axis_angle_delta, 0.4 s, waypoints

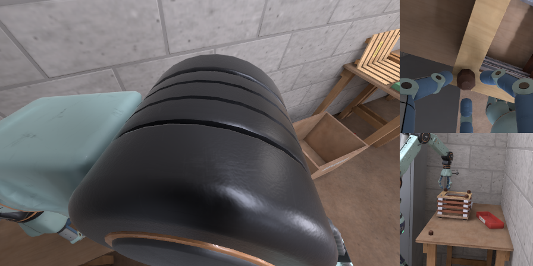R 191 486 203, 0 1 -100, -5 -100 -1, 44, tips 0 -30 146, 26 15 146, -26 15 146. Base. Head -13 53. Camera 47 194 681, 59 -13 -80, -22 -98 0

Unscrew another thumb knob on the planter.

position: 0.0 0.0 -1.7; rotation: -0.07 0.00 -1.00 0.5; gripper: 4.4; thumb: 0.0 0.0 0.0; index: 0.0 0.0 0.0; middle: 0.0 0.0 0.0
base: 0.0 0.0 0.0
